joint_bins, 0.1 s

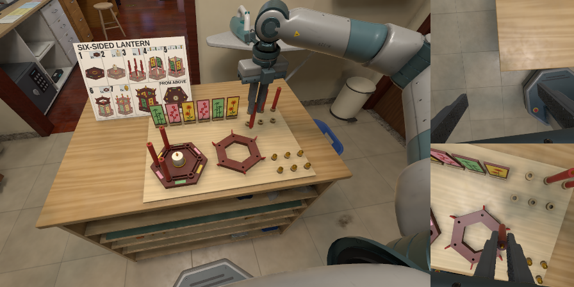R joints 91 49 -83 109 -88 97 -120, 573 -268 161, 0 -1 -100, 0 -100 1, 16. L joints -9 113 14 127 111 -80 40, 409 443 229, 0 0 -100, 0 -100 0, 128. Torso joints 656. Base. Head -14 50. Camera 129 -18 576, 62 -16 -77, -25 -97 0

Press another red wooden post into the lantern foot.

128 121 129 134 129 128 141 0 128 128 128 128 128 128 128 255 128 128 128 128 128 128
